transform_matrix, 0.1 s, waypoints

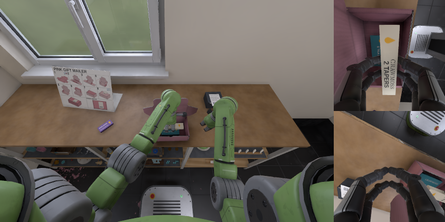R 466 -238 943, 20 0 -98, -43 90 -9, 0, tips 19 -8 146, 18 4 146, -18 5 146, -18 -8 146. L 481 -16 913, -1 1 -100, -100 -2 1, 29, tips 18 22 146, 18 -23 146, -18 -22 146, -18 22 146. Base. Head 0 54. Camera 106 -1 1599, 58 0 -81, 0 -100 0
right matrix: -0.881 -0.430 0.198 0.466 -0.439 0.898 -0.003 -0.238 -0.176 -0.090 -0.980 0.943; gripper: 0.000; thumb: 0.019 -0.008 0.146; index: 0.018 0.004 0.146; middle: -0.018 0.005 0.146; ring: -0.018 -0.008 0.146
left matrix: 0.024 -1.000 -0.006 0.481 -1.000 -0.024 0.006 -0.016 -0.006 0.005 -1.000 0.913; gripper: 0.029; thumb: 0.018 0.022 0.146; index: 0.018 -0.023 0.146; middle: -0.018 -0.022 0.146; ring: -0.018 0.022 0.146
base: 0.000 0.000 0.000
head: 0.001 0.949

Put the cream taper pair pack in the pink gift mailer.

right matrix: -0.880 -0.434 0.195 0.466 -0.442 0.897 -0.001 -0.238 -0.175 -0.088 -0.981 0.943; thumb: 0.019 -0.006 0.145; index: 0.018 0.002 0.144; middle: -0.018 0.002 0.145; ring: -0.018 -0.004 0.145
left matrix: 0.025 -1.000 -0.001 0.481 -1.000 -0.025 -0.004 -0.022 0.003 0.002 -1.000 0.913; gripper: 0.014; thumb: 0.018 -0.003 0.135; index: 0.018 0.012 0.129; middle: -0.018 0.012 0.129; ring: -0.018 -0.012 0.129
base: 0.000 0.001 0.000
head: 0.011 0.949
